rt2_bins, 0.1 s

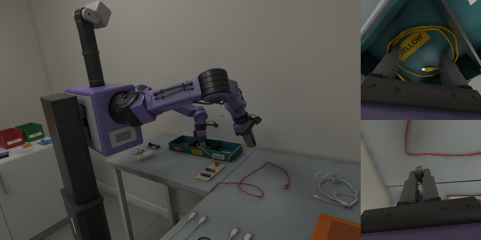R 561 -369 132, 31 -13 -94, -95 -14 -29, 14. L 577 -26 17, 0 0 -100, -65 -76 0, 74. Base. Camera -336 -1012 573, 60 76 -26, 76 -64 -12

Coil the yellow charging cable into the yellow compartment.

0 128 134 127 130 129 128 254 129 128 128 128 128 87 62 128 128 128
